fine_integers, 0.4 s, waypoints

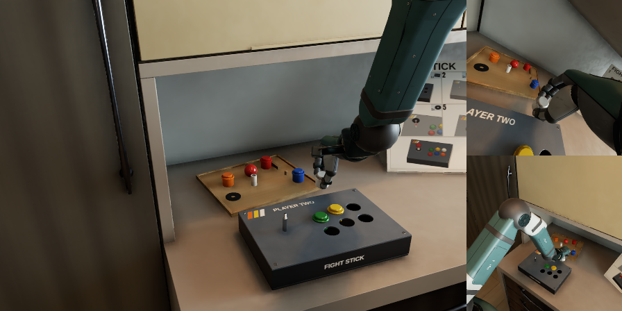R 602 -260 89, 28 -1 -96, 77 -59 23, 25, tips 15 27 124, 23 68 125, 6 67 125. Camera 78 362 519, 73 -53 -42, -60 -80 -4
60224,-26001,8938,26629,13497,3723,2483,1527,2737,12423,2330,6779,12501,646,6661,12492

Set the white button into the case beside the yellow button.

53405,-26014,9232,26179,12737,3905,981,1525,3396,12237,2288,6515,12449,641,6289,12360
